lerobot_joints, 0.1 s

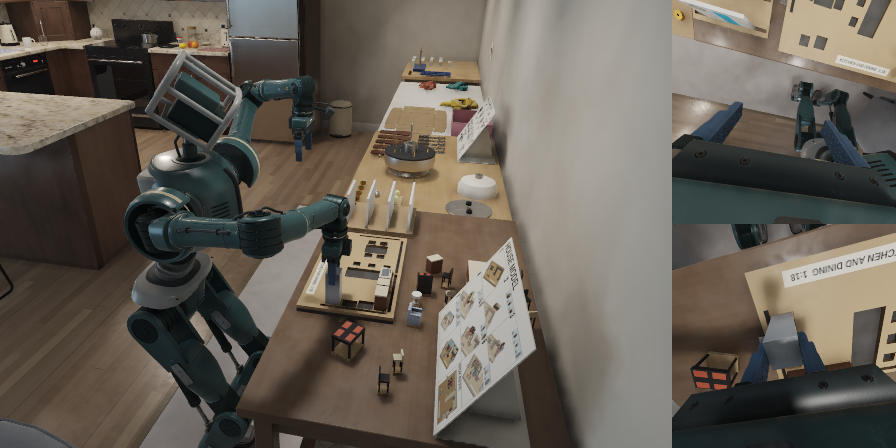R joints 104 21 -105 98 -78 79 -105, 436 -43 103, 0 -1 -100, 0 100 -1, 38. L joints 19 119 17 123 -45 102 -142, 254 330 322, 0 0 -100, 0 -100 0, 110. Torso joints 372. Base. Camera 663 -1172 855, -17 87 -46, 98 20 1
{"right_j1.pos": 104.4, "right_j2.pos": 20.7, "right_j3.pos": -105.0, "right_j4.pos": 98.4, "right_j5.pos": -78.1, "right_j6.pos": 79.0, "right_j7.pos": -105.5, "right_grip.pos": 34, "left_j1.pos": 19.1, "left_j2.pos": 119.2, "left_j3.pos": 17.3, "left_j4.pos": 123.2, "left_j5.pos": -45.0, "left_j6.pos": 102.4, "left_j7.pos": -142.1, "left_grip.pos": 100, "t1.pos": 372.3, "forward.pos": 0.0, "left.pos": 0.0, "turn_left.pos": 0.0}

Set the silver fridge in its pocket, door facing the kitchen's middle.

{"right_j1.pos": 104.3, "right_j2.pos": 20.7, "right_j3.pos": -105.0, "right_j4.pos": 98.4, "right_j5.pos": -78.2, "right_j6.pos": 79.0, "right_j7.pos": -105.4, "right_grip.pos": 45, "left_j1.pos": 19.1, "left_j2.pos": 119.2, "left_j3.pos": 17.3, "left_j4.pos": 123.1, "left_j5.pos": -45.0, "left_j6.pos": 102.4, "left_j7.pos": -142.1, "left_grip.pos": 100, "t1.pos": 372.2, "forward.pos": -0.1, "left.pos": 0.0, "turn_left.pos": 0.0}
